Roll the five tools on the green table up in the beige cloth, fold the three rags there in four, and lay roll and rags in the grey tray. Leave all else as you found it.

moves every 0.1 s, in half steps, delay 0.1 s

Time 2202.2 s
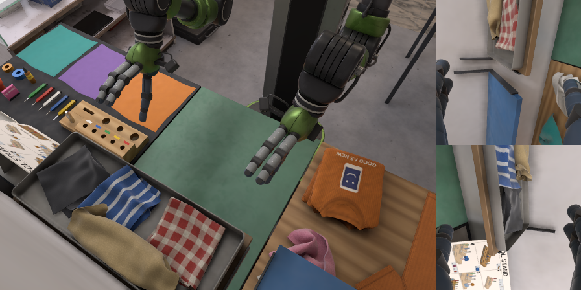C557 R448636360465545418477411461126t500425646i512574647m488573646e494644466 L520636318443545431524589538126t500575646i512426647m488426647e586643413

R517548550505500496500 L537548538505500496500
R515548549508500496500 L538546536506500495500
R515546546508500496500 L536546535508500496500
R515548546508500496500 L536548535508500496500
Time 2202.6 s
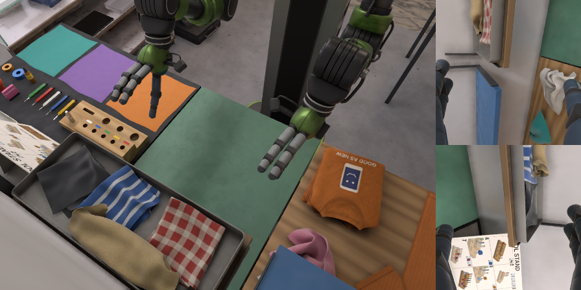C557 R450644369466548419475412459126t500425646i512574647m488573646e497647475 L526644325444548432525588541126t500575646i512426647m488426647e591646421

R516548545508500496500 L533548535508500496500
R516548545506500495500 L533550535506500495500
R516548542506500495500 L532550534506500495500
R514552541506500495500 L531550531506500495500
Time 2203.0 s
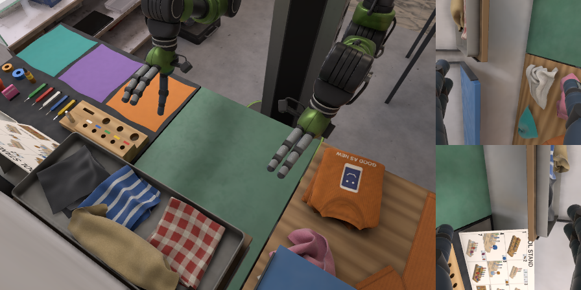C557 R453653377467552421473415455126t500425646i512574647m488573646e501648483 L532653330445552434528585544126t500575646i512426647m488426647e596648428

R515552539508500496500 L530552530508500496500
R515554536508500496500 L528554529508500496500
R515550534508500496500 L525550527508500496500
R509536524 L517536520
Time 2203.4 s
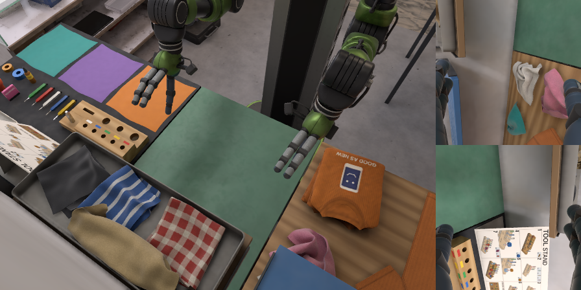C557 R455662383468557424471418451126t500425646i512574647m488573646e504649489 L537663336447556437530582548126t500575646i512426647m488426647e599649434

R505516514
hold
hold
L502498501
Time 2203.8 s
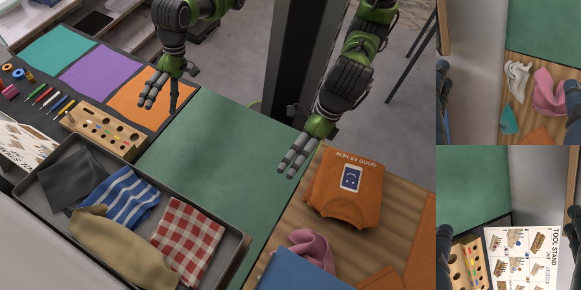C557 R456666385469558425470419450126t500425646i512574647m488573646e505649491 L539666337447558438530581550126t500575646i512426647m488426647e600649435

R502498501
hold
R502498501
R501500498
hold
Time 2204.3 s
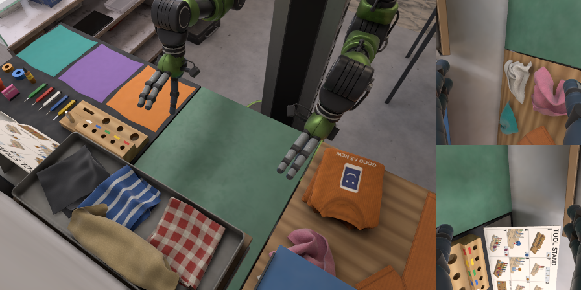C557 R456666385469558425470419450126t500425646i512574647m488573646e505649491 L539666337447558438531581550126t500575646i512426647m488426647e600649435

hold
hold
hold
hold
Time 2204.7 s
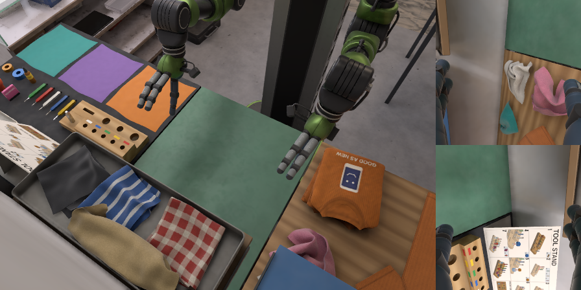C557 R456666385469558425470419450126t500425646i512574647m488573646e505649490 L539666337447558438531581550126t500575646i512426647m488426647e600649435

hold
hold
hold
hold
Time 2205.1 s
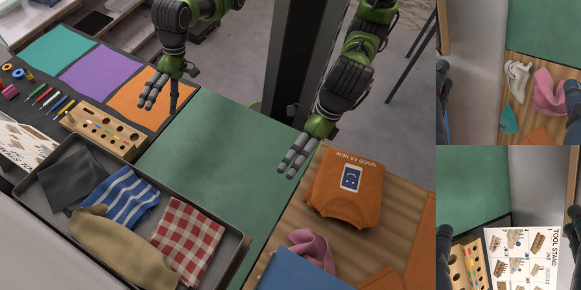C557 R456666385469558425470419450126t500425646i512574647m488573646e505649491 L539666337447558438530581550126t500575646i512426647m488426647e600649435

hold
hold
hold
hold
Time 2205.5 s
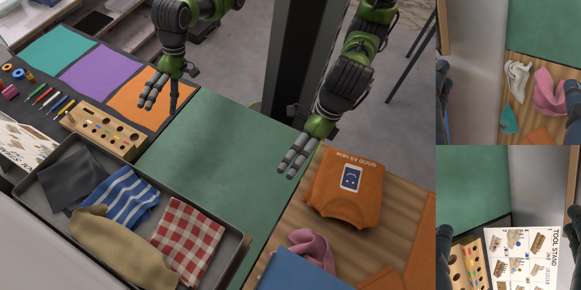C557 R456666385469558425470419450126t500425646i512574647m488573646e505649491 L539666337447558438531581550126t500575646i512426647m488426647e600649435

done
